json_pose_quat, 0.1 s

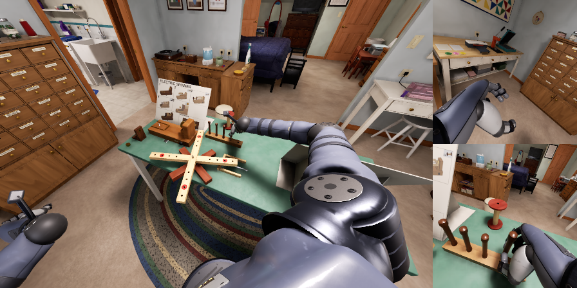R 609 -518 83, 38 19 -91, 47 -88 1, 2, tips 17 34 106, 19 57 108, 6 44 65, -10 41 59, -21 40 53. L 617 339 159, 82 0 -57, 0 -100 0, 49, tips 15 -15 124, 24 -78 126, 6 -78 125, -10 -40 66, -21 -39 59. Base. Head -36 45. Camera 116 -48 662, 57 -41 -71, -59 -81 0
{"right": {"position": [0.609, -0.518, 0.083], "rotation": [0.047, -0.947, -0.237, -0.210], "gripper": 0.002, "thumb": [0.017, 0.034, 0.106], "index": [0.019, 0.057, 0.108], "middle": [0.006, 0.044, 0.065], "ring": [-0.010, 0.041, 0.059], "little": [-0.021, 0.040, 0.053]}, "left": {"position": [0.617, 0.339, 0.159], "rotation": [0.001, -0.886, -0.001, -0.464], "gripper": 0.049, "thumb": [0.015, -0.015, 0.124], "index": [0.024, -0.078, 0.126], "middle": [0.006, -0.078, 0.125], "ring": [-0.010, -0.040, 0.066], "little": [-0.021, -0.039, 0.059]}, "base": [0.000, 0.000, 0.000], "head": [-0.627, 0.786]}

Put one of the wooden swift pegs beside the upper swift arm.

{"right": {"position": [0.601, -0.497, 0.112], "rotation": [0.049, -0.948, -0.236, -0.208], "gripper": 0.000, "thumb": [0.018, 0.037, 0.104], "index": [0.020, 0.053, 0.106], "middle": [0.006, 0.045, 0.064], "ring": [-0.010, 0.041, 0.058], "little": [-0.021, 0.041, 0.052]}, "left": {"gripper": 0.048, "thumb": [0.015, -0.014, 0.124], "index": [0.024, -0.079, 0.126], "ring": [-0.010, -0.040, 0.065]}, "head": [-0.625, 0.786]}
